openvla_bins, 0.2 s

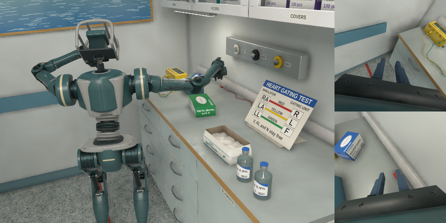R 373 -240 2180, 16 35 92, 98 -19 -9, 30. L -475 -315 2109, 29 35 89, 94 8 -33, 28. Base. Camera 722, -6 -92 -39

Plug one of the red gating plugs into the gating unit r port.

138 142 134 129 127 126 70 128 128 128 128 128 128 64 128 128 128
